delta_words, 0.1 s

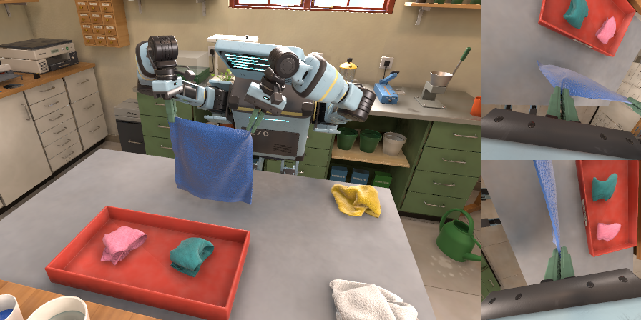R -209 361 879, 6 99 -13, -22 -11 -97, 3. L 42 361 817, -37 93 1, -92 -37 13, 4. Base. Camera 1476, 1 50 86, 100 -2 0

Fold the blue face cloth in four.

R right 0 tipaway 0 close 1 L right 0 tipaway 0 close 3 B500500500
